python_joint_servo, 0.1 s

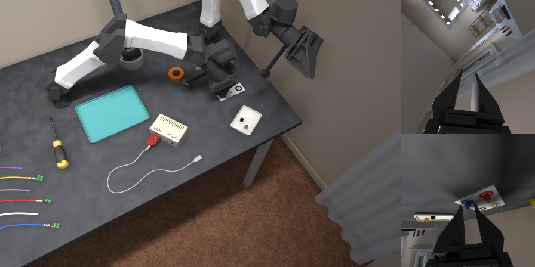R joints 64 52 57 36 90 -1, 316 226 799, 25 52 -82, -91 42 -1, 26. L joints -20 -3 133 -49 67 39, 519 370 1035, 99 -6 14, 13 81 -58, 26. Camera 870 -221 1730, -41 27 -87, 49 87 4
right.servo_j([1.121, 0.911, 0.989, 0.625, 1.573, -0.016])
right.gripper.move(0.026)
left.servo_j([-0.352, -0.048, 2.325, -0.862, 1.164, 0.682])
left.gripper.move(0.026)

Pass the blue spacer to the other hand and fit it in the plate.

right.servo_j([1.121, 0.911, 0.983, 0.631, 1.573, -0.016])
right.gripper.move(0.025)
